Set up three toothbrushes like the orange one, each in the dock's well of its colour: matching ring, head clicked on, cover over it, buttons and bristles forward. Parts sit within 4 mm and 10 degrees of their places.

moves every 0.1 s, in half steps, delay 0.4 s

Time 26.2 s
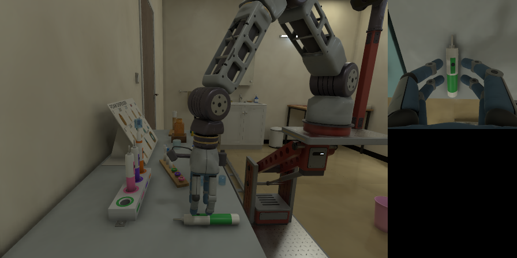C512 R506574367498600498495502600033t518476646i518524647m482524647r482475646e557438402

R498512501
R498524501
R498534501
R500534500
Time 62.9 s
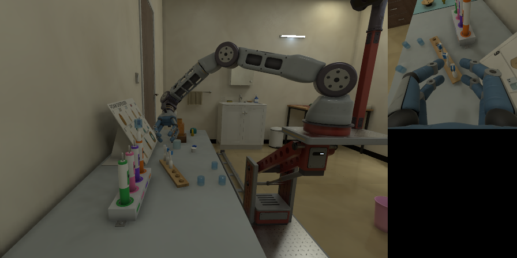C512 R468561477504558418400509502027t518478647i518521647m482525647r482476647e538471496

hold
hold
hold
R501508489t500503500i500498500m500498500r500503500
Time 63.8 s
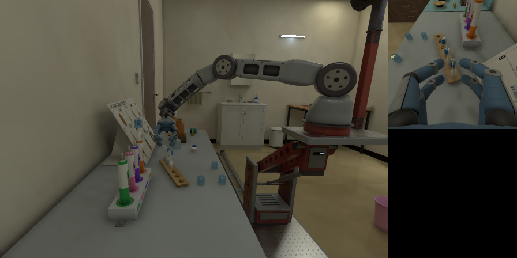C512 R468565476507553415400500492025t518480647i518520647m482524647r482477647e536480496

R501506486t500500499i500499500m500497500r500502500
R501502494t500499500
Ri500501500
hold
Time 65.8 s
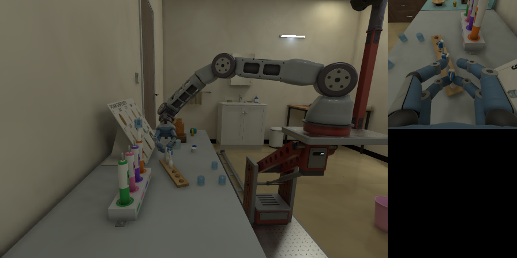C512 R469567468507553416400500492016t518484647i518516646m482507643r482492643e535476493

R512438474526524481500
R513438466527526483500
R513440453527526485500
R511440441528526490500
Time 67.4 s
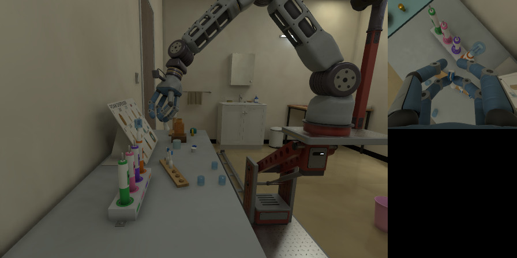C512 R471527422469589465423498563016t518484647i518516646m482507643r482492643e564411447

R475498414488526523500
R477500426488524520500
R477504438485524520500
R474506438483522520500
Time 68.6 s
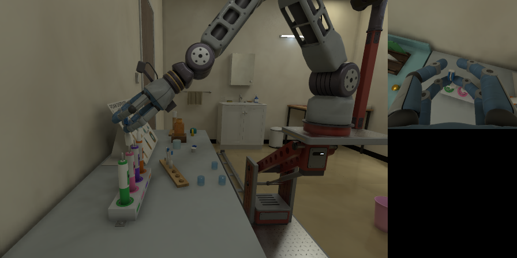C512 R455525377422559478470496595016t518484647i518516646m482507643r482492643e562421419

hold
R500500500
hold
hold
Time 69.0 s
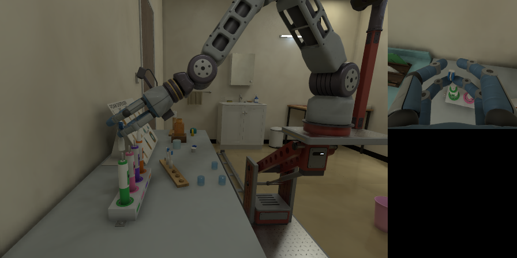C512 R453527376418553478475502597016t518484647i518516646m482507643r482492643e561422418

R500500500500498497500
R500502503499498496500
R500506503499498496500
R501512502497498497500
R500518500
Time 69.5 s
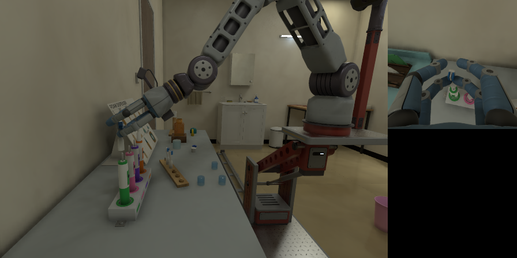C512 R453527376418553478475502597016t518484647i518516646m482507643r482492643e561422418

R498518501
R500518500
R501516502
hold
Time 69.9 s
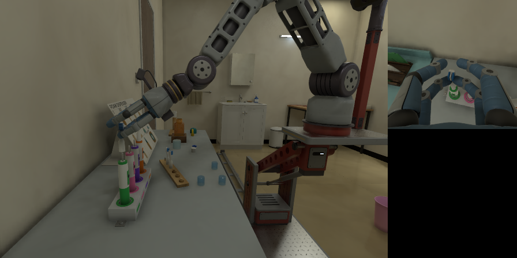C512 R454528376420555476473504596016t518484647i518516646m482507643r482492643e560423419

R500506500
hold
hold
Rt500510499i500490499m500510500r500492499
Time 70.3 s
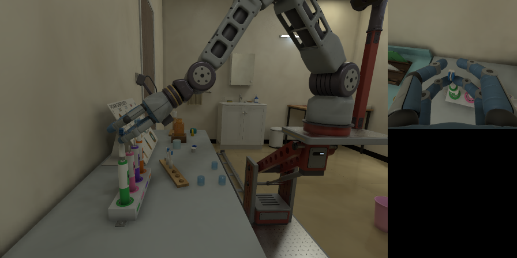C512 R453531376420555476473504596016t518484647i518516646m482507643r482492643e558425418

Rm500508498
Rm500508498r500492498
Rm500511502r500489501
Rm500507504r500494503
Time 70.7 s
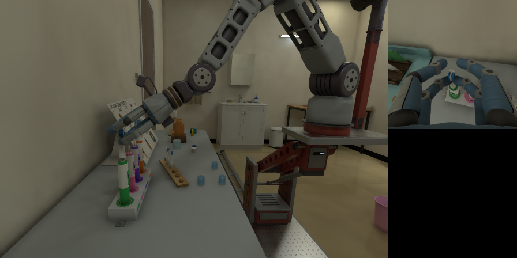C512 R453532376420555476473504596015t518484647i518515646m482508643r482492643e558425418

Ri500499500m500502504r500498504
Rm500499503r500501503
Rr500501502
hold
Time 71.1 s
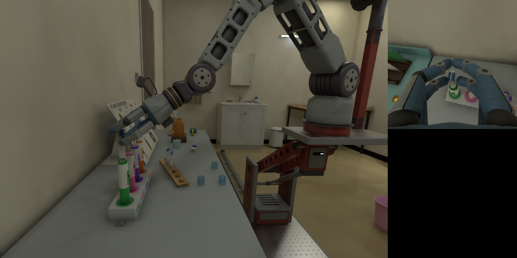C512 R453532376420555476473504596000t518493646i518507646m482519643r482481642e558425418

hold
R503490500501504502500
R506482501503508500500
R512478498503514500500
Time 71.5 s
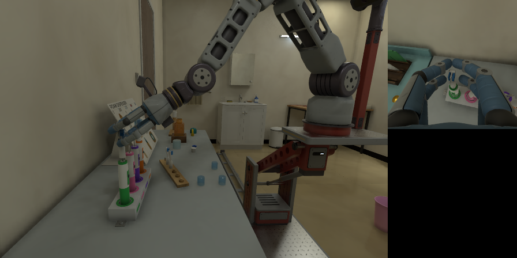C512 R453532376420555476473504596000t518493646i518507646m482520647r482480647e558425418

R516484497503520497500
R519492495504524499500
R516498497504522499500
R512508498503516500500
R507512502502510499500
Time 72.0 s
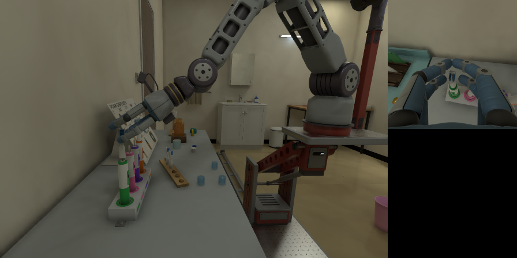C512 R455529376418555482480502598000t518493646i518507646m482520647r482480647e562423416

R503520500
R500520500500502500500
R500522500i500498499
R502524499t500502500i500497499
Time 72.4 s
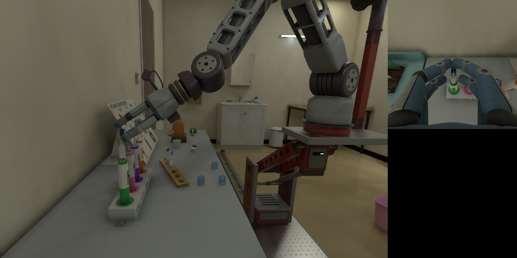C512 R458529376417556495494500600000t518493646i518507646m482520647r482480647e563423412

R503528500t500503499i500497499
R500524500i500497499
R501522502t499504498i500497500
R501520502t499505498
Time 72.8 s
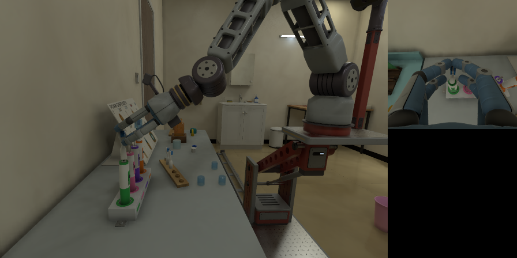C512 R458531376417555496495500600000t519493646i518507645m482520647r482480647e562425411

R503508500t499506497i500498501
R503496500i500498502
R501490502
R498486501t500502499
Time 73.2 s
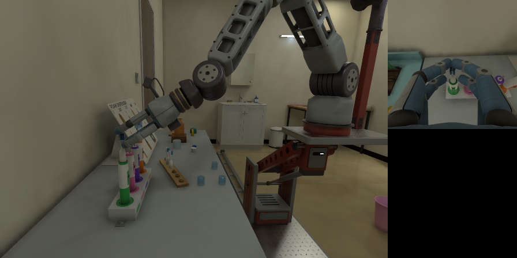C512 R458532376416554496495500600000t518493646i518506645m482520647r482480647e562426411

Rt501500500i500498498
R500496500i500499498
hold
hold
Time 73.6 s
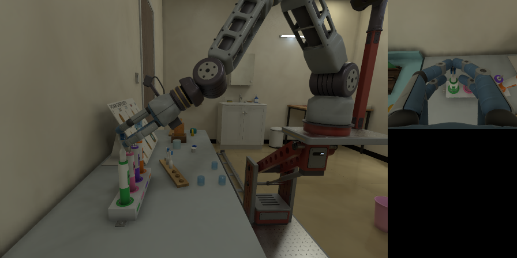C512 R458531376417556496495500600000t518494645i518507648m482520647r482480647e563424411

R513488503t500492501i500508500m500495500r500505500
R528480508
R546484527500498500500
R557500546500496500500
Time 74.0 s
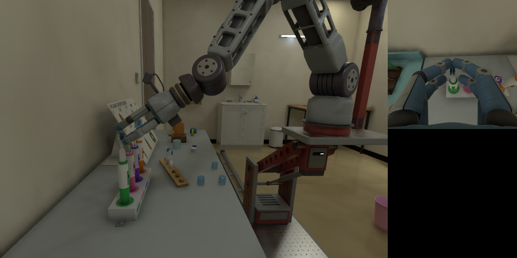C512 R458530376417556496495500600000t519493646i518507646m482520647r482480647e563424411

R562516571500492503500t500499500i500501500
R558530585500492503500
R553542594501492502500
R547544596501492502500
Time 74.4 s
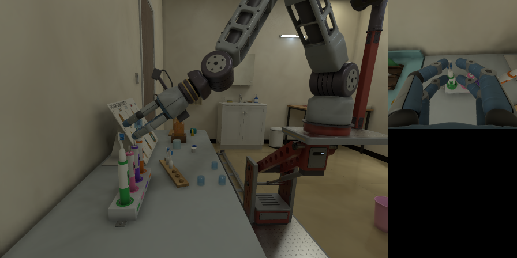C512 R466527381417556495493500600013t519486647i518515646m482515647r482485647e568418415

R541548599500490503500
R537550597500490503500
R532552598500490503500
R528552599500490503500
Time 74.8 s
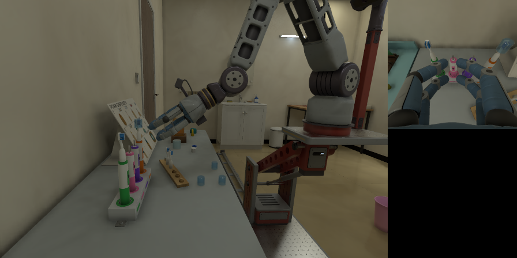C512 R477534399417554490487500599014t519485647i518515646m482515646r482485647e566415423

R525554602500490503500
R522556601500490503500
R516556601500490503500
R512556599501490502500
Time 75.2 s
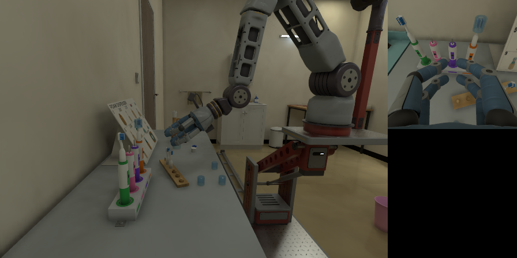C512 R484544419417552483480500598014t519485647i518515646m482515646r482485647e558420435

R502552592501492502500
R494548580500492503500
R486536558
R483524535500496500500
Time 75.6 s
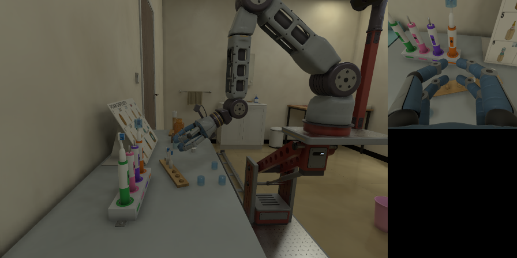C512 R488556439417551477473500596014t519485647i518515646m482515646r482485647e547429453

R486510514500498500500
R494504505
hold
hold
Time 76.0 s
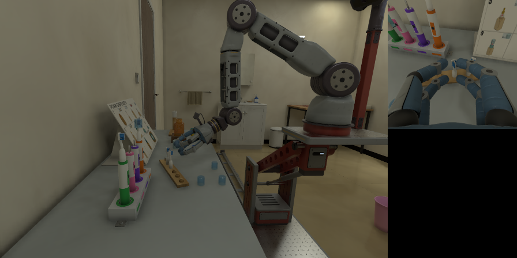C512 R486563451418550473469500595014t519485647i518515646m482515646r482485647e543437467

R489506493
R477512488
R467516483
R467516486
R468514487
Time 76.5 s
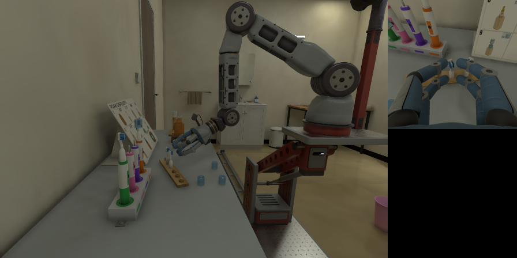C512 R485564451418550473469500595014t519485647i518515646m482515646r482485647e542438468

R474510491
hold
R496502498
hold
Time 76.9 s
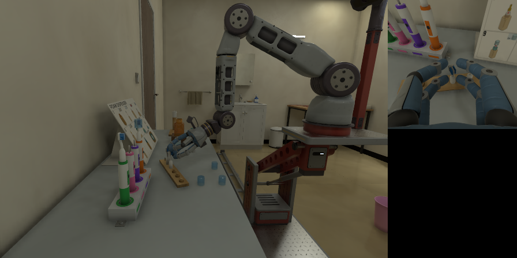C512 R479567448418550473469500595014t519485647i518515646m482515646r482485647e540442464

hold
Rm500482492r500518492
hold
Rm500483491r500517491
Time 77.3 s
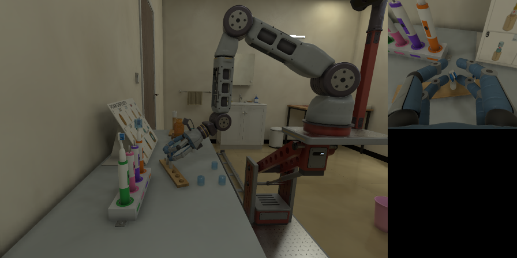C512 R477568448418550473469500595014t519485647i518515646m482515646r482485647e539443464

Rm500483491r500517491
hold
hold
hold
hold
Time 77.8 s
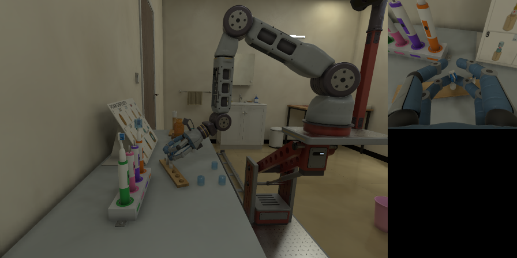C512 R477568448418550473469500595014t519485647i518515646m482509644r482491644e539443464

hold
R500484500
R502466499
R508444491500506500500
R513432478500512500500
R507418455500522500500
R494412437503532500500
R483412420503538500500
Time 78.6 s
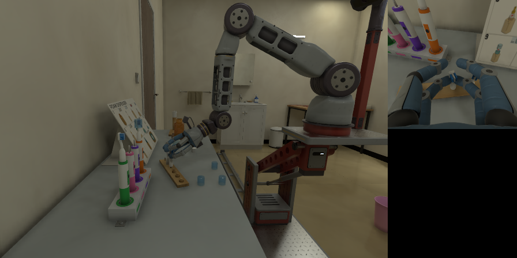C512 R477564447418550473469500595014t519485647i518515646m482508644r482491644e542437462

R473418418503540500500
R462422417501540502500
R454428416500542500500
R442434418500542500500
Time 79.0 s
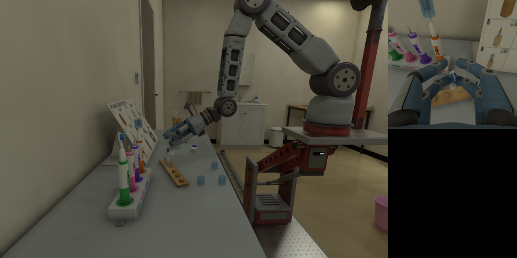C512 R477547438414550488486499599014t519485647i518515646m482508644r482491644e554422445

R436442420502540499500
R431458433502534499500
R431476446502528499500
R442498468500520500500
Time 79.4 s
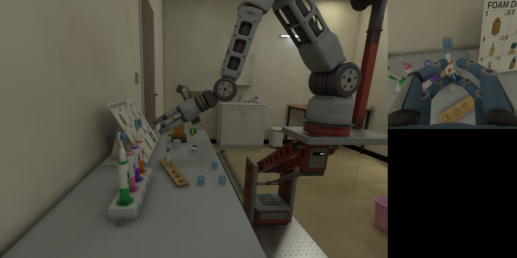C512 R469532423414550513514498599014t519485647i518515646m482508644r482491644e563416427

R462512485500510500500
R483514498
hold
hold
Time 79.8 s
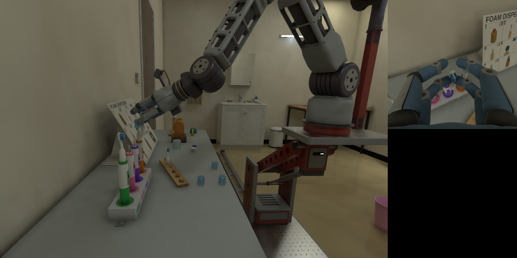C512 R455524410420550533536496593014t519485647i518515646m482508644r482491644e560423417

R498500501
hold
R500502500
R503504500500498497500
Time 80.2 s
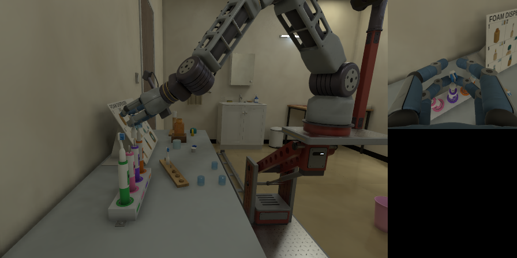C512 R452526410421550535538496592014t519485647i518515646m482508644r482491644e559425417

R503510500500496497500
R501516502
R500522500
R500522500
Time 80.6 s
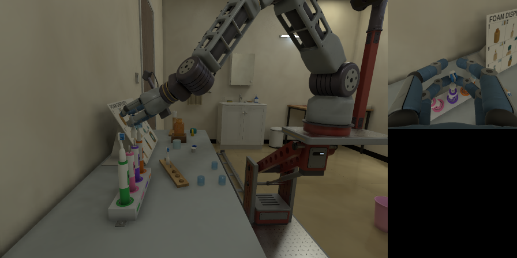C512 R451527410421550535538496592014t519485647i518515646m482508644r482491644e558425417

R500516500
R500510500
hold
hold
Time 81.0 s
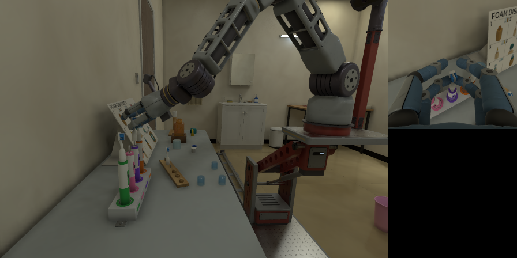C512 R452530410421551533536496593014t519485647i518515646m482508644r482491644e557427416

hold
Rt500509499i500491499m500508499r500492499
hold
Rm500508498r500492498
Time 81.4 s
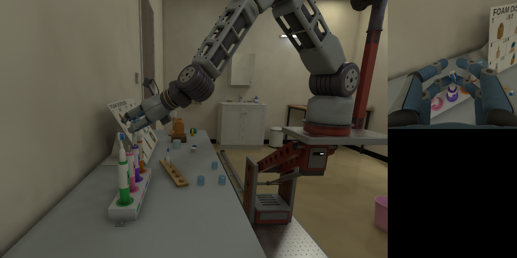C512 R452531410421551533536496593014t519485647i518515646m482508644r482492644e557428416

Rm500511501r500489501
Rm500506503r500494503
Rm500502504r500498504
hold
hold
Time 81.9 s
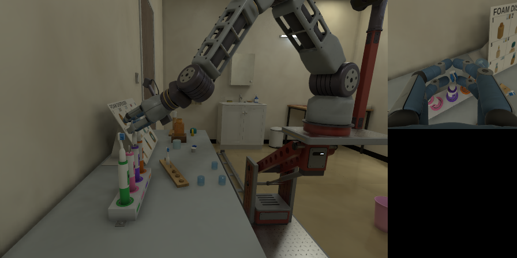C512 R452532410421551533536496593000t519493646i518508646m482516642r482484642e557428416

hold
hold
R503492500500496500500
R504484502499488498500
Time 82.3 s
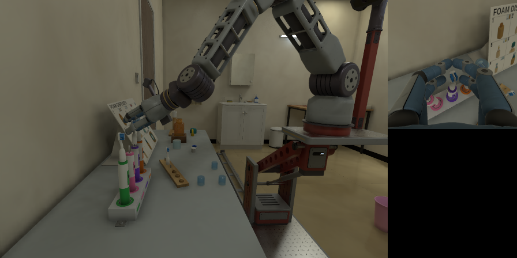C512 R452531410421551533536496593000t519493646i518507646m482520646r482480646e557428416

R508482504496480498500
R511488504496474498500
R513490503497468497500
R514492504496464495500
R512496505496466495500
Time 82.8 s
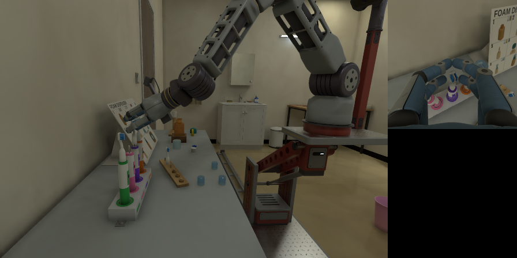C512 R452529410419551529531496595000t519493646i518507646m482520646r482480646e558424419

R512500505496470495500
R510508502499478496500
R507510502499486498500
R502518499499492498500
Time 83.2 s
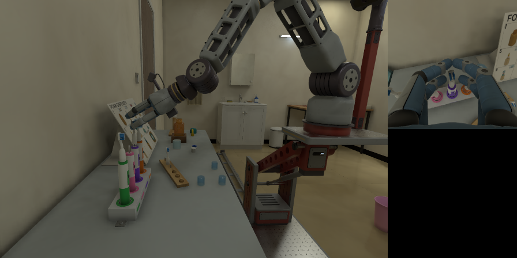C512 R455528410416554509509499600000t519493646i518507646m482520646r482480646e561418426

R500520500
R500522500
R502524499i500498499
R501526502t498502499i500497499
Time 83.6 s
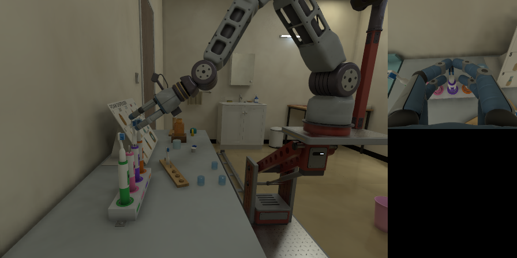C512 R456529409417555496495500600000t519493646i518507646m482520646r482480646e561418430

R500524500i500496499
Rt497503500i500495499
R503518500t496503500i500494499
R503506500t495503499i500493498
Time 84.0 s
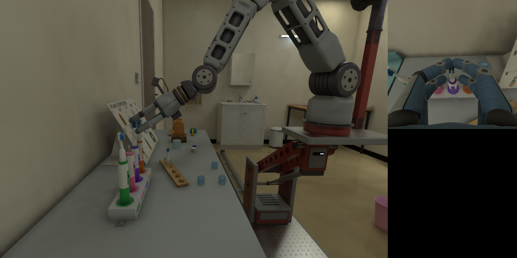C512 R456532409417555495495500600000t519493646i518507646m482520646r482480646e559420429

R503494500
R501488502
R500488500t503500500i500500499
hold
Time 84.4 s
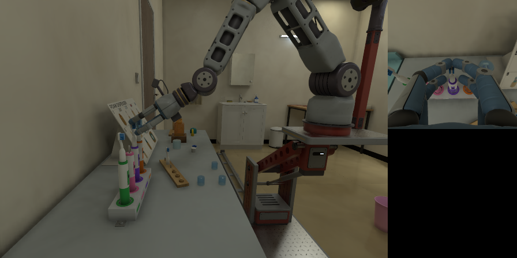C512 R456532409416554495495501600000t519494646i518507646m482520646r482480646e559420429

R500496500t503501500
hold
Ri500499500
hold
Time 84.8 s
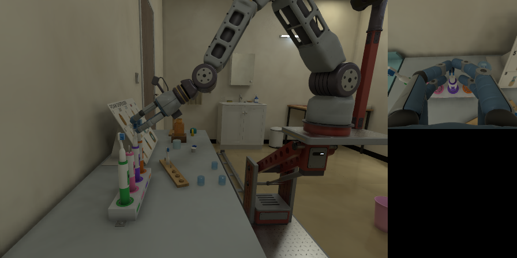C512 R456530409417556495495500600000t517493646i518507646m482520646r482480646e561418430

Rt500495500i500505501m500494501r500506501
R508492501t500492500i500507500m500495500r500505500
R524482504m500496500r500504500
R545484517t500496500i500504500m500499500r500501500
R562500537500502500500
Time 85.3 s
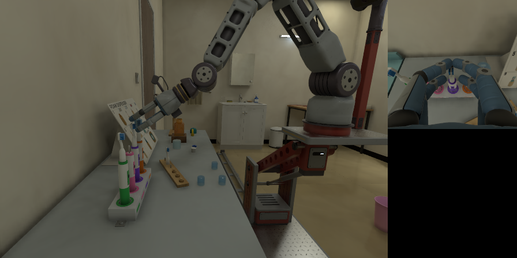C512 R456530410417556495495500600000t519493646i518508646m482519646r482480646e561418430

R569520557
R567540571501504502500
R561556582501504502500
R553564586500506500500
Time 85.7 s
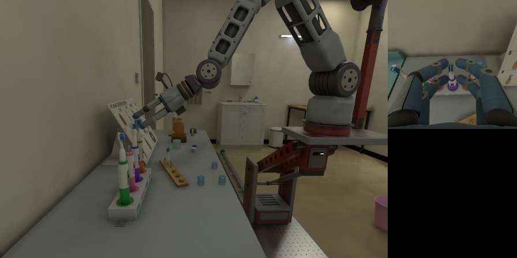C512 R463528412417556496495500600013t519485646i518514646m482515647r482485647e565413432

R543568586500506500500
R536572587
R529574588501504502500
R523574590501506502500
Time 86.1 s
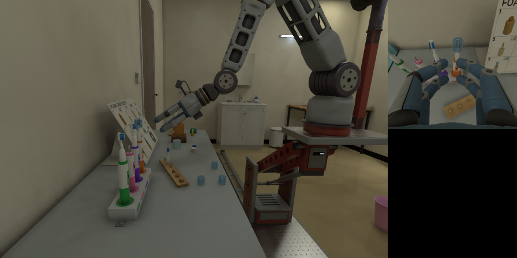C512 R476536426417555498497500600014t519485646i518515646m482515647r482485647e562414438

R512572583
R500568578500504500500
R488554557500504500500
R481536537
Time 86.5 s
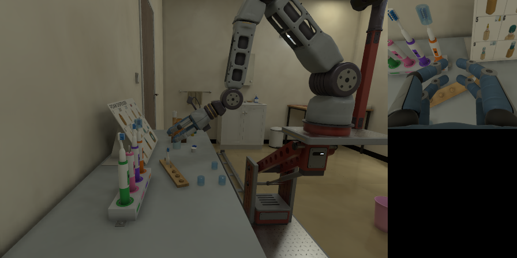C512 R483550444416555500500500600014t519485646i518515646m482515647r482485647e551424447

R483516517
hold
R497500500
hold
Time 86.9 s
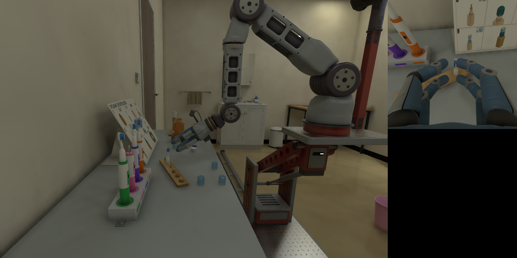C512 R483562458416554503503500600014t519485646i518515646m482515647r482485647e544435457

hold
R489506499
R476514496
R466518497
R465516498
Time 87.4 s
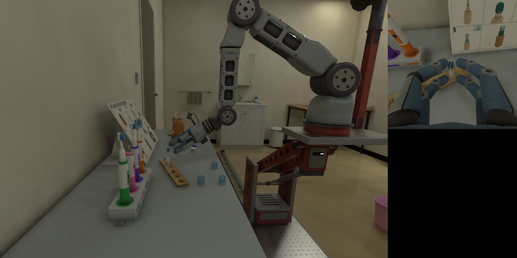C512 R481564459416555503503500600014t519485646i518515646m482515647r482485647e543435457

R467514498
R473510499
R484506500
hold
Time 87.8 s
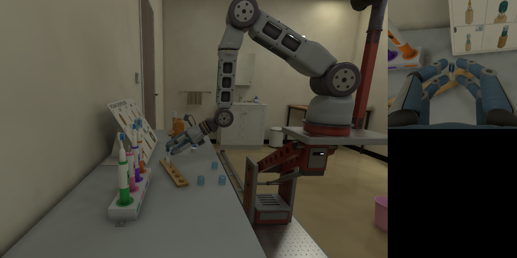C512 R476566459416555503503500600014t519485646i518515646m482515647r482485647e541439457

hold
hold
Rm500482492r500518492
hold
